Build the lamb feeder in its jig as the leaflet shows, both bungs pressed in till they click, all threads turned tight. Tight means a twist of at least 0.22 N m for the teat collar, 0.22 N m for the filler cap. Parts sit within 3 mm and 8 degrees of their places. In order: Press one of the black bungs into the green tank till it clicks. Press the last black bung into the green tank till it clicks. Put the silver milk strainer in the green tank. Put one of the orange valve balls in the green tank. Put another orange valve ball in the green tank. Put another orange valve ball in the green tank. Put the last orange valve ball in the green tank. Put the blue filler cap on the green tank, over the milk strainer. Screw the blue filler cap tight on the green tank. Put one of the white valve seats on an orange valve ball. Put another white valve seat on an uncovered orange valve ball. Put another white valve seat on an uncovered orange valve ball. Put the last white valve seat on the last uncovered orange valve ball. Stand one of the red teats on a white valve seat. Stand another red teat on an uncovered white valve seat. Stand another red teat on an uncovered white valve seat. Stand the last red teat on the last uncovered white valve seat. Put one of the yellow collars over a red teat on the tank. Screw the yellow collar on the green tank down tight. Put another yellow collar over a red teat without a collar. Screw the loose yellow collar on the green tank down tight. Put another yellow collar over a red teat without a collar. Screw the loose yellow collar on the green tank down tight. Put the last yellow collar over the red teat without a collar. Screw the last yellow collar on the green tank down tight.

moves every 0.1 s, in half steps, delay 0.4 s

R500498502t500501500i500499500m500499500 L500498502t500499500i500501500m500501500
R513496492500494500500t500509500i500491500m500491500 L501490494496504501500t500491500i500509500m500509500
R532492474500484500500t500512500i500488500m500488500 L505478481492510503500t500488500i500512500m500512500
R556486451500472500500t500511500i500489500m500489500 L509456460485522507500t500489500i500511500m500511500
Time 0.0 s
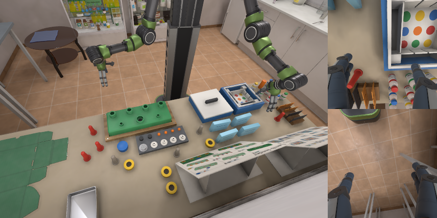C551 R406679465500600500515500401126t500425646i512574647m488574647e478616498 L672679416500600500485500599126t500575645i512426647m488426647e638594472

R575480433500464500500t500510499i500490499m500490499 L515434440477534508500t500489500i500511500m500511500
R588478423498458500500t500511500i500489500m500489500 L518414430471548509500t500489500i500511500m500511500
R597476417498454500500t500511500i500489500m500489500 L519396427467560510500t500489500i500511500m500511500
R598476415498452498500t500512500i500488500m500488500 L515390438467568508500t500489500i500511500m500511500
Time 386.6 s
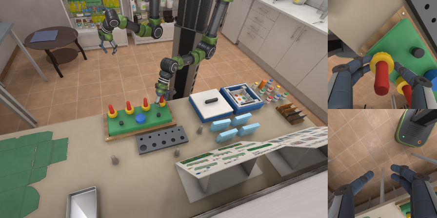C551 R412650501500600500599500485037t500472646i512527647m488526647e490631548 L505677409500600500446500416047t500532646i512468646m488469647e577630483

L500496500498360500500
L500498500498356498500t500501500
L500496500498354498500i500499500
L502498500500352498500
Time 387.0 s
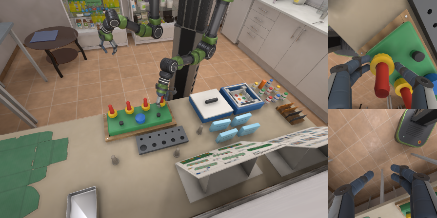C551 R413650500500600500599500485037t500472646i512527647m488526647e490631548 L506678409500600501471501404052t500535646i512466646m488466647e575630482

L502496502500360498500t500495500i500504500m500504500
L504496501500402498500i500505500m500505500
Lt500495500m500505500
L502498502t500498499i500501500m500502500
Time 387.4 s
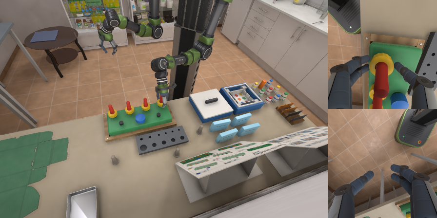C551 R412650501500600500599500485037t500472646i512527647m488526647e490631548 L506677409499600500549501413053t500535646i512465646m488465647e565627475

L502498500502504500500t500492498i500506499m500507499
L502500500502544500500t500486496i500511498m500512498
L502500500502588500500t500483495i500514497m500515497
L500500500500624500500
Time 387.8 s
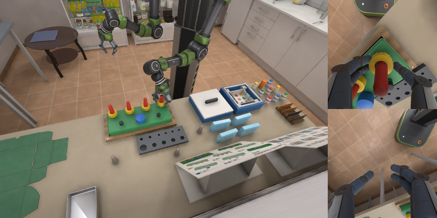C551 R412650501500600500599500485037t500472646i512527647m488526647e490631548 L506677409500600499586500450047t500531646i512467647m488467647e559625471

L502498502498638500500i500515497m500515497
L502498502498642500500i500514497
L502498502498642500500t500485496m500514497
L502500502498644502500i500512497
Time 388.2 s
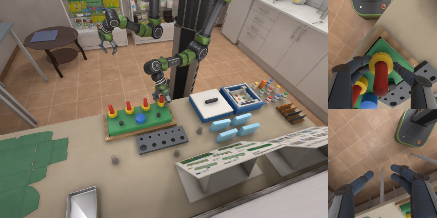C551 R412650501500600500599500485037t500472646i512527647m488526647e490631548 L506677408500600501569501428044t500529645i512468647m488468647e564627475

L502498502498636502500t500489497i500509498m500510498
L502498502498600502500t500496499i500503499m500503499
L502498502498558502500t500501500i500499500m500499500
L504498501498524502500t500501500i500497500m500497500
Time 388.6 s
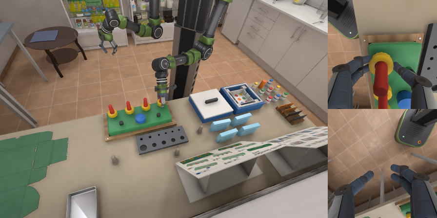C551 R412650501500600500599500485037t500472646i512527647m488526647e490631548 L505677408501600501496501400044t500530645i512469647m488468647e573630481

L504498501500500502500t500502500i500497500m500497500
L504500501500456502500t500502500i500497500m500497500
L502500502500410500500i500498500m500498500
L502500502500376500500t500501500m500499500
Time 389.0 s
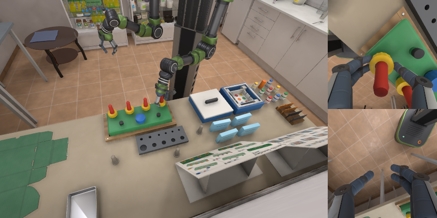C551 R412650501500600500599500485037t500472646i512527647m488526647e490631548 L505677408500600500445501416047t500532645i512468646m488467647e577630483

L500498500498360500500
L502498500498354500500t500501500
L500496500498352498500t500502500
L502496502500352498500
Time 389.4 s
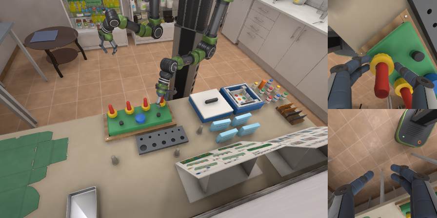C551 R413650501500600500599500485037t500472646i512527647m488526647e490631548 L506678409500600501470501405052t500534645i512465646m488465647e574630482

L502496502500362498500t500496500i500504500m500504500
L504498501500402498500i500505500m500505500
L504498501m500505500
Lt500499500i500501500m500501500
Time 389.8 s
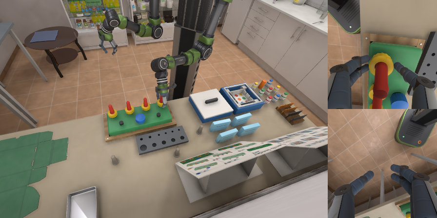C551 R412650501500600500599500485037t500472646i512527647m488526647e490631548 L506678409499600500550501413053t500535645i512465646m488465647e565627475

L502498502502504500500t500495499i500505499m500506499
L502500500502546500500t500488497i500510498m500511498
L502500500502590500500t500484496i500514497m500514497
L502500500500622500500t500485496
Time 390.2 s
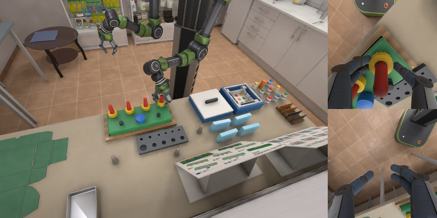C551 R412650501500600500599500485037t500472646i512527647m488526647e490631548 L506677409500600499586500450047t500531645i512467647m488467647e559625471

L502498500500636500500t500484496i500515497m500515497
L502500502498642500500
L502500502498644500500
L502500502498644502500i500514497
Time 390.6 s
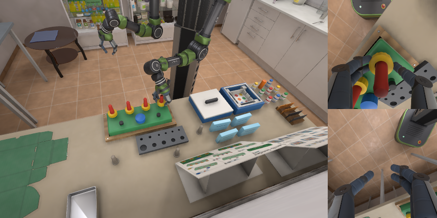C551 R412650501500600500599500485037t500472646i512527647m488526647e490631548 L506678409500600500569501427044t500529645i512469646m488468647e564627475

L502498502498636502500
L502498502498598502500
Lt500484496i500512497m500513497
hold
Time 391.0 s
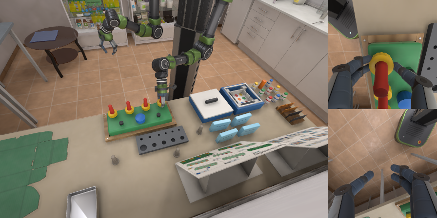C551 R412650501500600500599500485037t500472646i512527647m488526647e490631548 L505678408500600501496501400044t500530645i512470646m488469647e573630481

Lt500485496m500512497
hold
hold
L504498501500502500500t500492498i500506499m500506499
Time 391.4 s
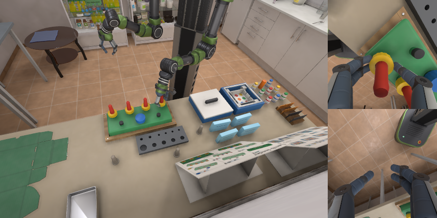C551 R412650501500600500599500485037t500472646i512527647m488526647e490631548 L505678408500600500447500415044t500530645i512470646m488469647e577630483

L504498501500504500500t500500501i500501500m500501500
Lt500501500i500499500m500499500
L504500501500494502500t500502500i500497500m500497500
L504500501502456500500t500503500i500497500m500497500
L504500501502410500500t500502500
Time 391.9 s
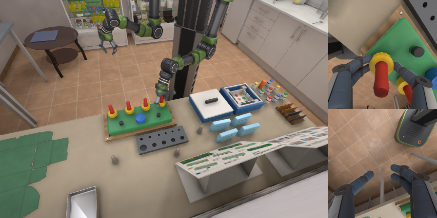C551 R412650501500600500599500485037t500472646i512527647m488526647e490631548 L505678408500600500445500416045t500530645i512469646m488468647e577630483

L502498502502374500500
L500498502498358500500
L500498500498354500500t500501500
L500498500498354498500
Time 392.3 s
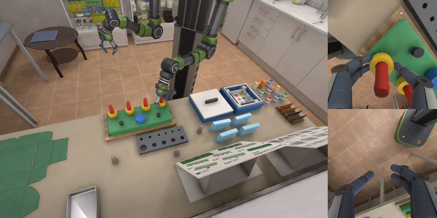C551 R413650501500600500599500485037t500472646i512527647m488526647e490631548 L506678408500600500455500411051t500534645i512466647m488466647e576630483

L502498500500354498500
L502496502500362498500t500496500i500504500m500504500
L504496501500402498500t500495500i500505500m500505500
Li500505500m500505500
